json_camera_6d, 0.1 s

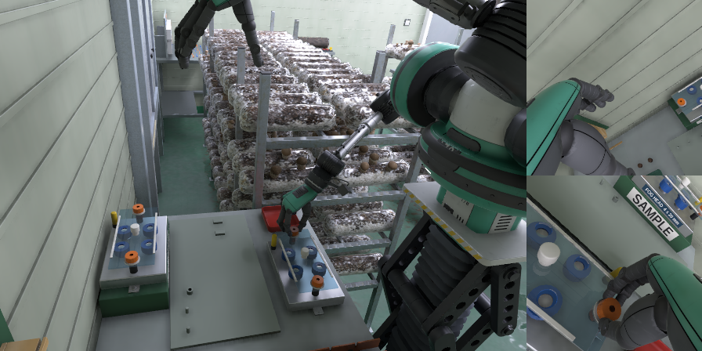R 91 159 1042, -5 88 47, -92 14 -37, 19, tips 15 29 124, 24 63 126, 6 64 125, -10 43 56, -22 42 51. L -65 -185 559, -6 87 48, 97 -6 22, 96, tips 15 12 123, 21 -106 124, 4 -106 125, -13 -107 122, -28 -104 102. Base. Camera 720, 6 -87 -48
{"right": {"position": [0.091, 0.159, 1.042], "rotation": [0.388, 0.455, -0.801, -0.920, 0.140, -0.366], "gripper": 0.019, "thumb": [0.015, 0.029, 0.124], "index": [0.024, 0.063, 0.126], "middle": [0.006, 0.064, 0.125], "ring": [-0.010, 0.043, 0.056], "little": [-0.022, 0.042, 0.051]}, "left": {"position": [-0.065, -0.185, 0.559], "rotation": [-0.220, -0.483, 0.847, 0.974, -0.055, 0.221], "gripper": 0.096, "thumb": [0.015, 0.012, 0.123], "index": [0.021, -0.106, 0.124], "middle": [0.004, -0.106, 0.125], "ring": [-0.013, -0.107, 0.122], "little": [-0.028, -0.104, 0.102]}, "base": [0.000, 0.000, 0.000]}

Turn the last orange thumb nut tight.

{"right": {"position": [0.091, 0.157, 1.042], "rotation": [-0.089, 0.465, -0.881, -0.994, -0.096, 0.050], "gripper": 0.005, "thumb": [0.018, 0.044, 0.120], "index": [0.022, 0.055, 0.123], "middle": [0.006, 0.056, 0.122], "ring": [-0.010, 0.043, 0.055], "little": [-0.021, 0.041, 0.052]}, "left": {"position": [-0.065, -0.184, 0.558], "rotation": [-0.220, -0.484, 0.847, 0.974, -0.055, 0.221], "gripper": 0.096, "thumb": [0.015, 0.012, 0.123], "index": [0.021, -0.106, 0.124], "middle": [0.004, -0.106, 0.125], "ring": [-0.013, -0.107, 0.122], "little": [-0.028, -0.104, 0.102]}, "base": [0.000, 0.000, 0.000]}
